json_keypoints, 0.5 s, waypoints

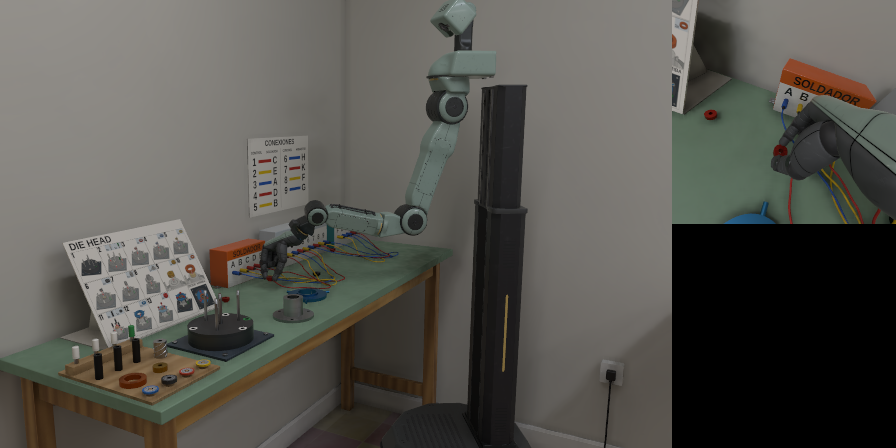R 690 113 54, 19 27 -94, 81 -59 -1, 9, tips 20 36 149, 21 76 151, 8 52 82, -13 50 72. Base. Camera 557 2128 586, -4 -98 -18, -100 4 0
{"arm": {"points": [667.2, 80.4, 167.1, 678.8, 121.9, 54.2, 702.2, 104.7, 54.0], "thumb": [20.1, 36.0, 149.2], "index": [21.0, 75.9, 150.6], "middle": [8.3, 52.3, 81.6], "ring": [-13.4, 50.3, 72.0]}, "base": [0.0, 0.0, 0.000]}

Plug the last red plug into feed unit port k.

{"arm": {"points": [665.3, 78.3, 158.0, 681.1, 117.2, 45.1, 697.1, 105.3, 45.0], "thumb": [20.2, 41.5, 148.1], "index": [21.7, 70.4, 149.4], "middle": [8.3, 52.4, 81.8]}}
